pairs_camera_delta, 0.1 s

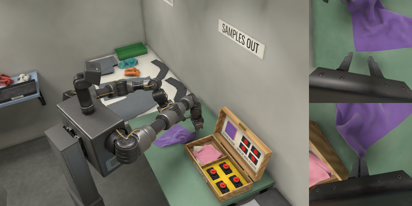R 287 191 1874, 14 75 65, -25 -61 75, 2. L 117 97 1938, 42 71 56, -85 53 -5, 46. Base. Camera 1376, -9 -78 -61

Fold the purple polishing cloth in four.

R: position x=+0 y=+0 z=+0 grip=-2 | L: position x=+1 y=+1 z=+2 rotation rx=+0.4 ry=+0.0 rz=+0.7 | base forward=+0 left=+0 turn_left=+0.0
